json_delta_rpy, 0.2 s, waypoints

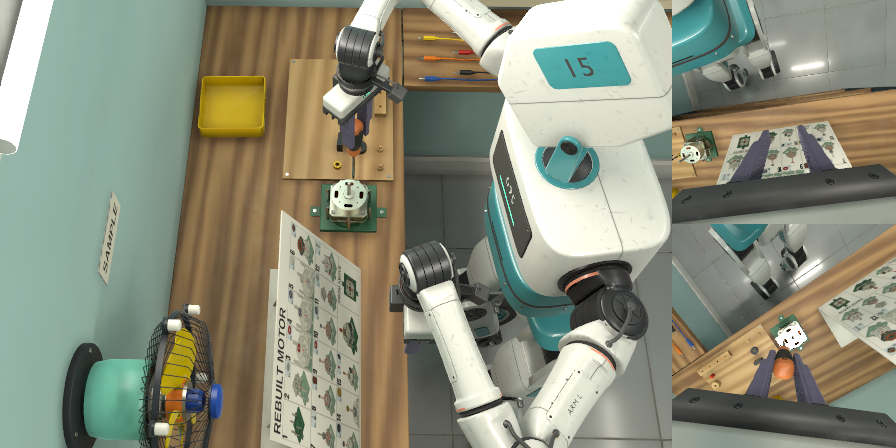R 369 -241 260, -1 0 -100, 78 63 0, 31. L 339 176 283, 0 0 -100, 16 99 0, 51. Base. Camera 526 628 1578, -6 -46 -89, -99 14 -1

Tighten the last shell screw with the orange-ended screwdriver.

{"right": {"position": {"x": 10.7, "y": -3.7, "z": 0.0}, "rotation": {"roll": -0.5, "pitch": -0.2, "yaw": 28.0}, "grip": 0.17}, "left": {"position": {"x": -0.2, "y": 0.1, "z": -0.2}}, "base": {"forward": -0.1, "left": 0.0, "turn_left": 0.0}}
